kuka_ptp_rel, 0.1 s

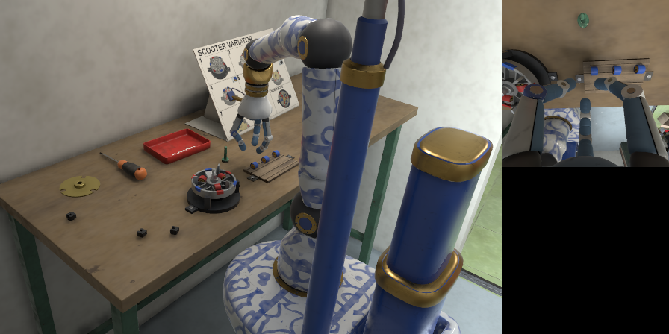R joints -8 2 -36 114 2 65 93, 376 -159 93, 0 1 -100, -53 -85 -1, 34, tips 0 -25 146, 22 12 147, -21 12 147. Torso joints 413. Base. Camera -329 700 667, 55 -67 -50, -75 -66 6

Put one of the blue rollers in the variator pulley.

PTP_REL {A1 0.66, A2 1.39, A3 -0.21, A4 0.45, A5 1.03, A6 -1.49, A7 -1.39}
GRIP(33.7)
